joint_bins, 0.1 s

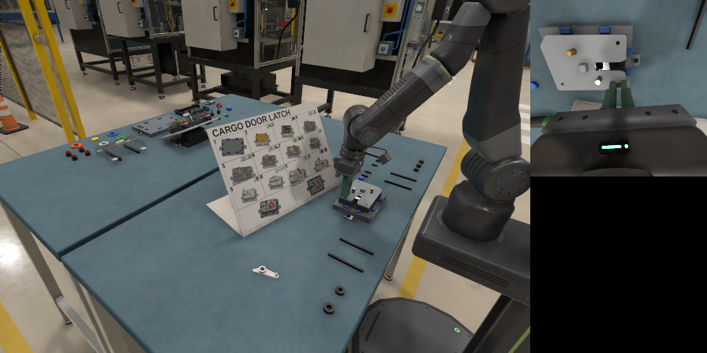R joints -35 28 112 0 40 -150, 386 147 59, 0 0 -100, -8 100 0, 8. Torso joints 487. Base. Camera 141 887 553, 51 -69 -52, -80 -60 2

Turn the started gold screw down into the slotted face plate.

128 128 128 128 128 170 0 128 128 128 128
